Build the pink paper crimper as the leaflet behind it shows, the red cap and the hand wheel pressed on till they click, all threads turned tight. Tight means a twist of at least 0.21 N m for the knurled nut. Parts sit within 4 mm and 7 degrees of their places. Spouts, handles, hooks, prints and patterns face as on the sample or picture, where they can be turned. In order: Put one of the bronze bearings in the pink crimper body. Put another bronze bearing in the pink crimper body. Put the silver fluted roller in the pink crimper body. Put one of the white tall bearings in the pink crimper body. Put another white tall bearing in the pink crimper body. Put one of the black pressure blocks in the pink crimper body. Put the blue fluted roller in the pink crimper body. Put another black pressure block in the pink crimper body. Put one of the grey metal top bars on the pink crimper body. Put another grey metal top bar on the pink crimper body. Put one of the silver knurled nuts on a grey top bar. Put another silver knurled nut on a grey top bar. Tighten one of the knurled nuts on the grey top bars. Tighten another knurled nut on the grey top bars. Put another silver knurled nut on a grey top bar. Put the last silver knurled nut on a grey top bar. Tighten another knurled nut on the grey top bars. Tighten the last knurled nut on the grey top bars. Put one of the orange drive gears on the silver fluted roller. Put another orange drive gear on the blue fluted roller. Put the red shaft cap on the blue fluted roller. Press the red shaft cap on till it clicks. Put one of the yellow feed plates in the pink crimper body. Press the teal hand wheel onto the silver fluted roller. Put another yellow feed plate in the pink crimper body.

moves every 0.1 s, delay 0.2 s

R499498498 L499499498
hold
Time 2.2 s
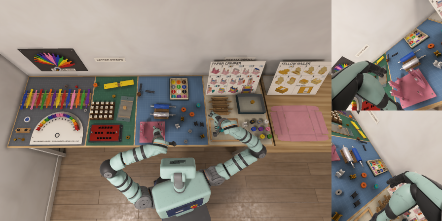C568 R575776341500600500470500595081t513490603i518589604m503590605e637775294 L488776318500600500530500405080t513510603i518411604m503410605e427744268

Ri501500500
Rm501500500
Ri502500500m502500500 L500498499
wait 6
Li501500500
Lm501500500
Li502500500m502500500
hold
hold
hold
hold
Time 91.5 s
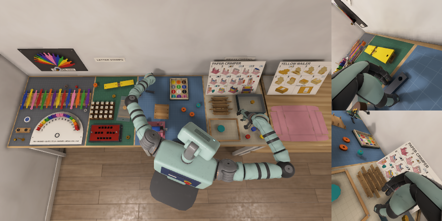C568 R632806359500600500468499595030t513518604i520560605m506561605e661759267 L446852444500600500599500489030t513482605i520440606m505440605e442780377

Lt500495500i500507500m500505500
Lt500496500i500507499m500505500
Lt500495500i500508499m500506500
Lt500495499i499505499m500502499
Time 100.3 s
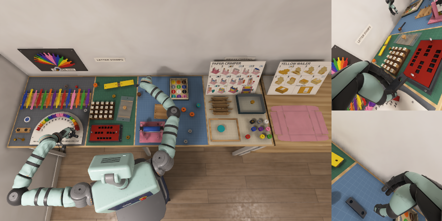C568 R467820434500600500518500598030t513518604i520560605m506561605e513772353 L340805328500600500469501405012t513474604i521449606m506448605e312756236

R500542502
R500541501
R500538499
R500533498
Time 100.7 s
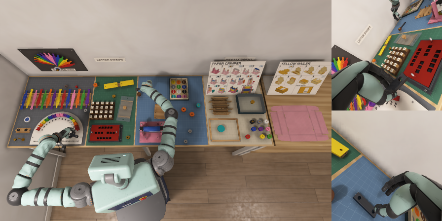C568 R466837435500600500518500598030t513518604i520560605m506561605e509780353 L340805328500600500469500405012t513474604i521449606m506448605e312756236

R501524499
R501515499
R501507498
hold
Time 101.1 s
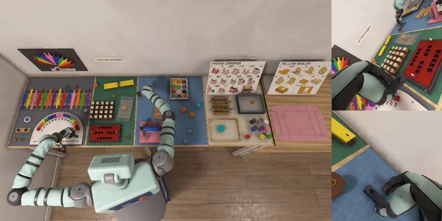C568 R466851435500600500518500598030t513518604i520560605m506561605e505788352 L340805328500600500469501405012t513474604i521449606m506448605e312756236

hold
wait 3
R500497499
hold
R501498498
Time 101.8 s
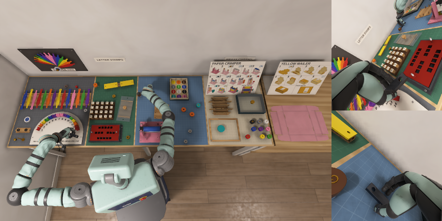C568 R467852435500600500518500598030t513518604i520560605m506561605e505789352 L340805328500600500469500405012t513474604i521449606m506448605e312756236

hold
hold
R500499499t499505500i500495500m500496500
R500500499
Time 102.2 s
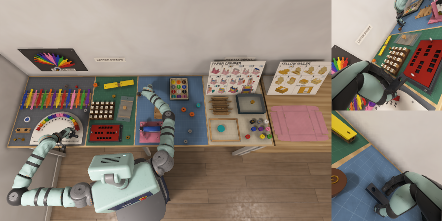C568 R466852435500600500518500598030t513518604i520560605m506561605e505789352 L340805328500600500469501405012t513474604i521449606m506448605e312756236

Rt500505500i500495500m500496500
Rt500504500i500495500m500496500
Rt500504500i500495500m500496500
Rt500504500i500495500m500496500
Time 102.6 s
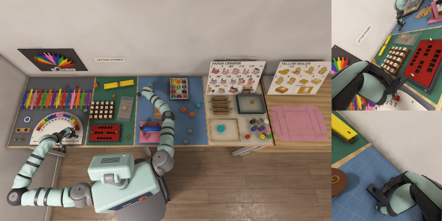C568 R466852435500600500518500598020t513523604i520555605m506556605e505789352 L340805328500600500469501405012t513474604i521449606m506448605e312756236

Rt500505500i500499500m500496501 Lt502480493m499510495
Rt500500499m500496501
Rt500505498i500496499m499499499
Rt501513496i499492498m499496497
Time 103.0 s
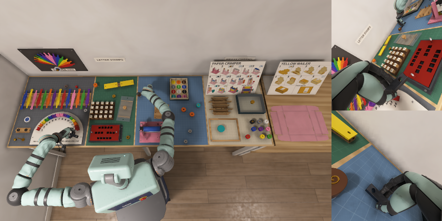C568 R466852435500600500518500598016t513524605i520552606m506552606e504789352 L340805328500600500469501405012t513474604i521449606m506449605e312756236

R501498498t502521494i498489497m499493496 L502498499
R501491498t502521493i498489496m500491496 L509498500500502500500
R501481499 L518498502500506500500
R501470499500498500500i498488496e505484503 L530499504500510500500
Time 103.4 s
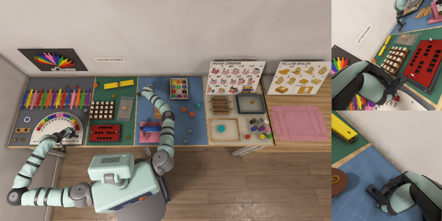C568 R466852435500600500518500598013t512526604i520551606m505552605e505789352 L341805328500600500468500405012t513474604i521449606m506449605e312756236

R501462498499495500500m499491496e509480503 L542500506500513500500
R502461498499490500500t503520493i498489496e512482502 L550499508500516500500
R501465498500484500500e514485500 L552499509500517501500
R499470494500482500500 L553499509500517500500
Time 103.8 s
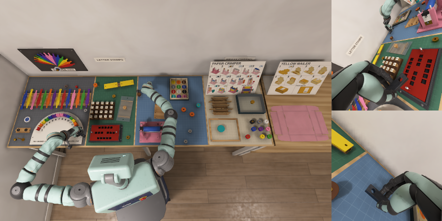C568 R466838435500600500512500599013t512526604i520551606m506552605e509783353 L355806331500600500453500412012t513474604i521449606m506449605e312759243

R498476488500482501500 L554499508500517500500
R497483481499481501500 L553500508501517500500
R497488475499481500500 L553500508501517500500
R496490472500482500500 L553499508500517500500
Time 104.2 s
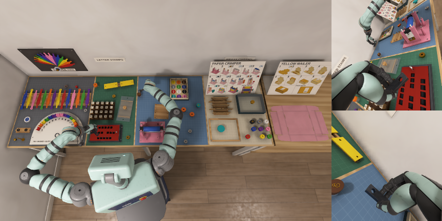C568 R466827431500600500485500599013t512526604i520551606m506552605e517777352 L379806335499600500431499427012t513474604i521449606m506449605e315763260

R495491471500482500500 L552499508500517500500
R494492471499481500500 L550500507500516500500
R494492471499481500500 L545499506500514499500
R494491471499482501500 L533498504501511499500
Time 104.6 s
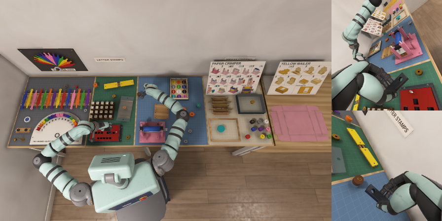C568 R464823420501600501457500590013t512526604i520551606m506552605e527775348 L403807339498600500415499448012t513474604i521449606m506449605e325767280

R494492470499482500500 L520499502501507500500
R494491470499481500500 L509499500
R494491471499481500500
R494492471499482500500
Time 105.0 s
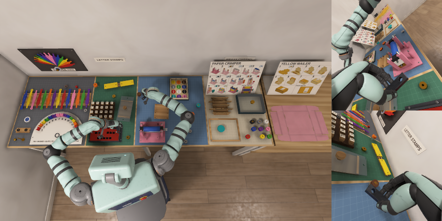C568 R461820407501600500434500575013t512526604i520551606m506552605e534773345 L416807341498600500408499461012t513474604i521449606m506449605e335769291

R493492471499482500500
R494492471499482500500
R494492471499481500500 Lt503479492i498510497
R494492470499481500500
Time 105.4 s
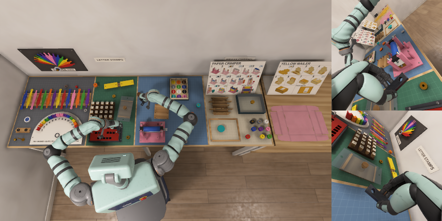C568 R459817395501600500415501553013t512526604i520551606m506552605e539771342 L416807341499600500408499461012t513474604i521449606m506449605e335769292

R494491471500482500500
R494491471499482500500
R494492470499481500500
R494492470499481500500t504520493
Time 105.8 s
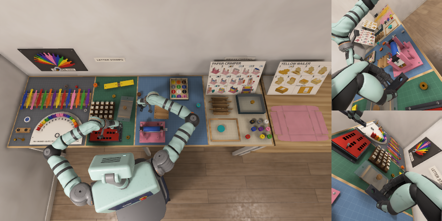C568 R456814383501600501404501527013t512526604i520551606m506552605e541770341 L416807341499600500408499460012t514474604i521449606m506449605e335769292

R494492471499482500500
R494491471499482500500
R493491471499481500500
R493492471499481500500
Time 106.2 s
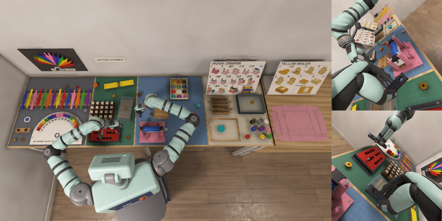C568 R454811370501600500400501499013t513526604i520551606m506552605e542770340 L416807341499600500408499460012t514474604i521449606m506449605e335769292

R494492472499482500500
R495493476500485500500
R496494481500489500500
R498496489500494500500
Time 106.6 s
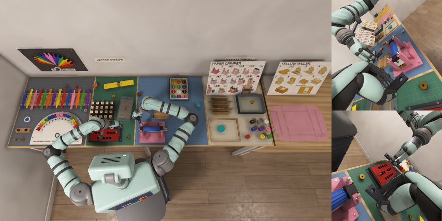C568 R451808358501600500404501471013t513526605i520551606m506552605e540770341 L416807341499600500408499460012t514474604i521449606m506449605e335769292

hold
R500498498499499500500
Lt501479493m499509496
hold
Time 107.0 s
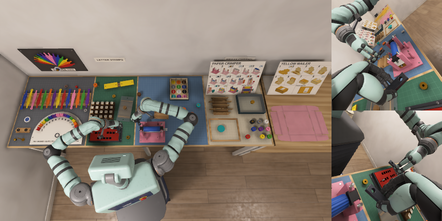C568 R450807355501600500407501464013t513526605i520551606m506552605e539770342 L416807341499600500408499460012t514474604i521449606m506449605e335769292

hold
hold
R499499499
L499498498
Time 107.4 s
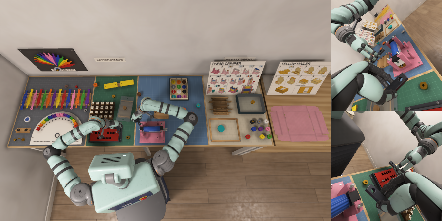C568 R450807355501600500407500463013t513526605i520551606m506552605e539770342 L416807341499600500408499460012t513474605i520449606m505449605e335769292

R499499498
hold
hold
hold
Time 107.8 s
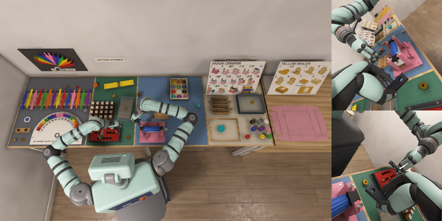C568 R450807355501600500407500463013t513526605i520551606m506552605e539770342 L416807341499600500408499460012t513474605i520449606m505449605e335769292

B500500496
B500500484
B500500468
B500500454
B499500443
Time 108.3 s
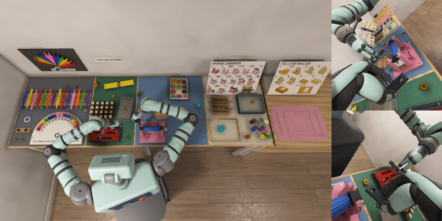C568 R452807354501600500406501465013t513526605i520551606m506552605e541770340 L417807342499600501407499462012t513474605i520449606m505449605e336769294

B499500436
B499500434
B500500438
Ri498488495 B500500446
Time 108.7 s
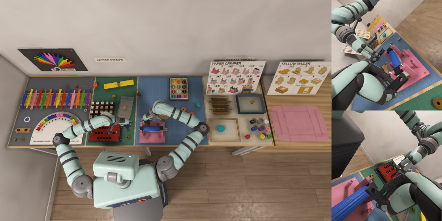C568 R472807352500600499402500481013t513526605i520551606m506552605e556770323 L435807345499600501402499478012t513474605i520449606m505449605e347769312

B500500457
R498498499500500499500 B500500472
hold
R498498499
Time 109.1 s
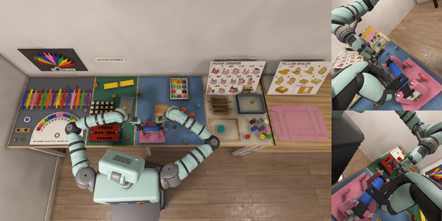C568 R490807346500600499400500498013t513526605i521550605m506552605e569771304 L453807346499600501400499495012t513474605i520449606m505449605e360769328

hold
hold
hold
R500503498 L500503498
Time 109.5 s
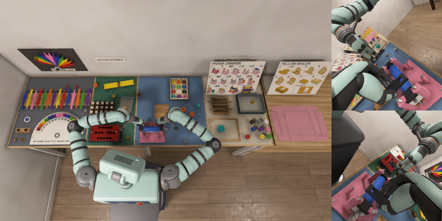C568 R492807346501600499400501500013t513526605i521550605m506552605e570770302 L455807346499600501400499497012t513474605i520449606m505449605e362769329

R500508498 L500508498
R499514498 L500514498
R499517499 L500518498
R499515499 L499515498
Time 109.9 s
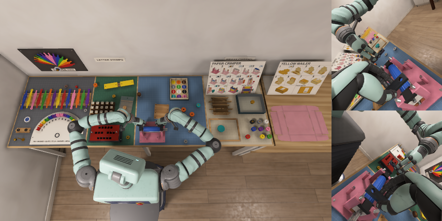C568 R492809345501600499400501500013t513526605i521550605m506552605e570771302 L455809346499600501400499497012t513474605i520449606m505449605e362770329

R500510499501500500500 L499510498
R499504498
R499500498
L499498499
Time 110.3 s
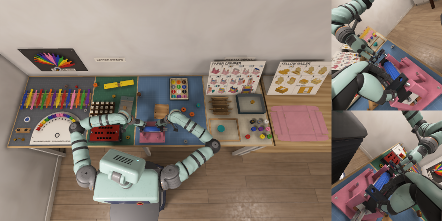C568 R492816346501600500400501500013t513526605i521550605m506552605e570775301 L455816345499600501400499497012t513474605i520449606m505449605e362775329

hold
L499499499
R499500500499501500500 L498501500499501499500
R499503500 L497502501498503499500
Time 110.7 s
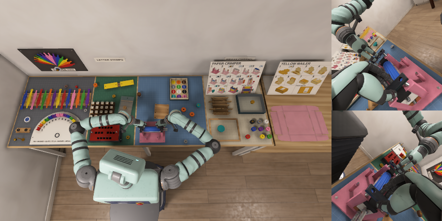C568 R492817345501600500400501500013t513526605i521550605m506552605e570776301 L455817345499600501400499497012t513474605i520449606m505449605e362775329

R499504499 L498503500
R499503499 L499504499
R499503499 L500504499
R499504498 L500504498
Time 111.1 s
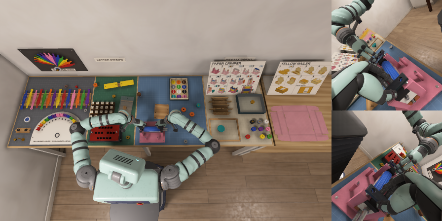C568 R492819346501600499400501501013t513526605i521550605m506552605e570776301 L455819346500600499400500500012t513474605i520449606m505449605e361777329

R499504498 L499504498500500500500
R499503499 L499504499
R499503499 L499504499
R499504499 L499504499
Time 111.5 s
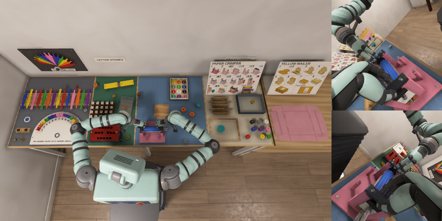C568 R492821346501600499400501501013t513526605i521550605m505551605e570778301 L455821346500600499400500500012t513474605i520449606m505449605e362778329

R500503499500500500500 L499503499
hold
hold
hold
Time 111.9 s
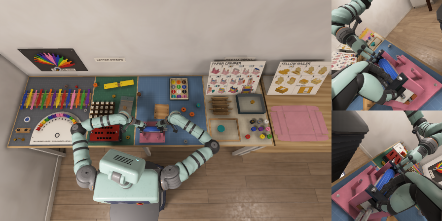C568 R492823346501600499400501501013t513526605i521550605m505551605e570779301 L455823346500600499400500500012t513474605i520449606m505449605e362780328

Rt502516495i498491497m500494497 L499499499t501484494i499508497m500506497
R499498499t501505499i499497499m500498499 L499498499t500494498i500503499m500502499
R499497499t500499500i500501500m500501500 Lt500501500i500499500m500499500
R499497499t500499500i500501500m500501500 L500497499t500501500i499499500
R499495499t500499500i500502500m500502500 L499496499t500502500i499498500m500499500
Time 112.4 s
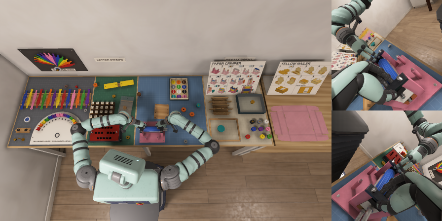C568 R492823346501600499400501501013t513525605i521551605m506552605e570779301 L455823346500600499400500500013t512474604i521448606m505448605e362780328

R499493499t500498500i500502500m500502500 L499493499t500502500i500498500m500498500
R499489499t500495500i500506500m500506500 L499487499t500505500i500493500m500495500
R500483498t500499500i500503500m500502500 L498482499500499500500t500501500i500497500m500497500
R506478496500502500500t500495500i499507500m500506501 L493478501500495500500t500505500i500494499m500493500
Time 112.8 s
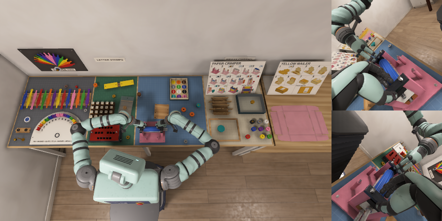C568 R492821346501600499400501501018t513523605i521553606m506554605e570778301 L455822346500600499400500500018t512477605i520446606m505446605e362779329

R514477493500504500500t500492500i499509500m500509501 L487477504500491500500t500508500i500492499m500491500
R528483487500507500500 L480482506500487500500
R540492482500511500500 L474488508500483500500
R544504480500512500500 L472494508500481500500
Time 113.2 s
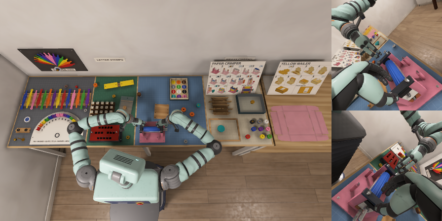C568 R495813344501600499400501504031t513518605i520561606m506561606e572773298 L452813347500600499400500492031t512482605i520439605m505438605e359773328

R544514479500512500500 L472500508500481500500
R544519480500512500500 L471503510500481500500
R543520481500511500500 L471504510500481500500
R542520481500511499500 L471505510500481500500
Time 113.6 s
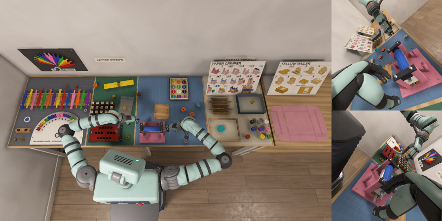C568 R514815336500600500402500522040t512513605i520565606m506566606e581761276 L440811351500600499406500465040t512487605i520434605m505434605e348768322

R541521482500511499500 L470506510500481500500
R532524485500511499500 L470506509500481500500
R521527489500509499500 L471505509500481501500
R510523494500507500500 L472505510500482501500
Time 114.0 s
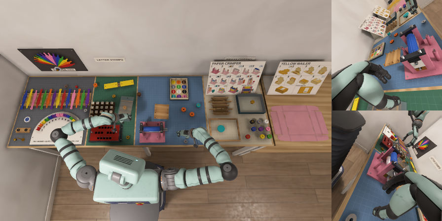C568 R533825328499600500408500539040t512513605i520565606m506566606e579744263 L427813356501600499421500439040t512487605i520434605m505434605e340767316

R503517498500505500500 L472505510500482500500
R500508499 L471505509500481500500
L471505509501481501500
R499498498 L471504509501481501500
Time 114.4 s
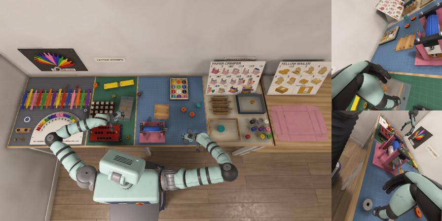C568 R539836326499600500413500549040t512513605i520565606m506566606e579746263 L415816361501600499441500419040t512487605i520434605m505434605e334767310

L471504509500481500500
L471505510500481500500
L471504510500481501500
L471504509500481501500
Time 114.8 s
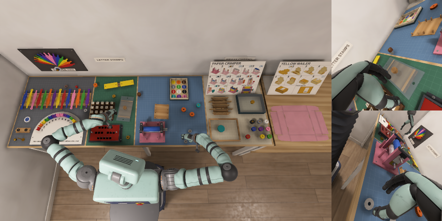C568 R539836325500600500413500550040t512513605i520565606m506566606e579746263 L402819366501600499468500405040t512487605i520434605m505434605e330766305

L471504509500481500500
L471503509501481500500
L471502510501481501500
L472502510500482501500
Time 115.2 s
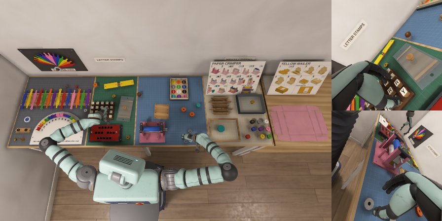C568 R539836325500600500413500549040t512513605i520565606m506566606e579746263 L389821370501600499497499400040t512487605i520434605m505434605e328766303

L472502509500482500500
L471502509500481500500
L471502509500481501500
L471502510500481501500
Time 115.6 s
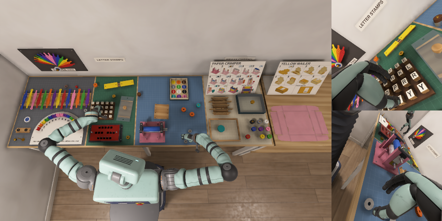C568 R539836325500600500413500549040t512513605i520565606m506566606e579746263 L376823375501600500525499403040t512487605i520434605m505434605e327766302

L471502510500481500500
L472502509500481500500
L471502510500481501500
L471501510500481501500
